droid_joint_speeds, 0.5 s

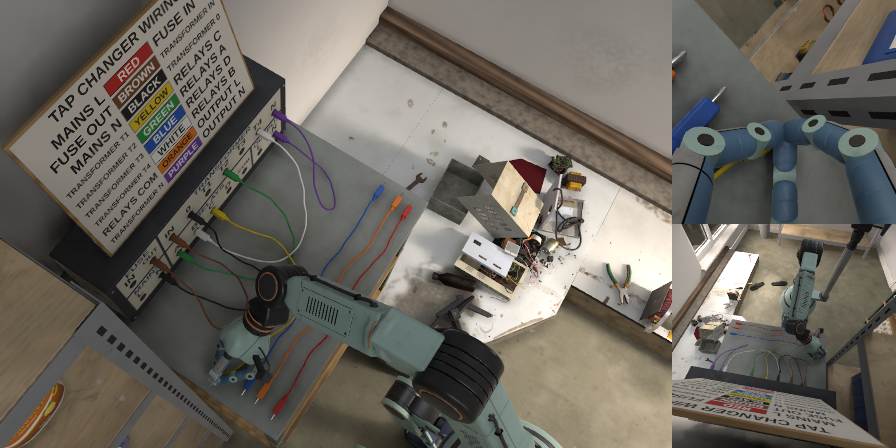R joints 2 11 99 52 62 -50, 515 157 24, 12 68 -72, 92 20 34, 0, tips 0 -8 143, 7 3 143, -5 4 143. Torso joints 20. Base. Camera 298 244 1246, 16 -36 -92, -84 -54 7

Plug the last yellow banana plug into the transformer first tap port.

[0.00, -0.05, -0.02, -0.02, 0.03, 0.05, 0.92, 0.000, -0.023, 0.010, 0.028, 0.016, 0.014, -0.027, 0.016, 0.013, 0.000, 0.000, 0.000, 0.000]
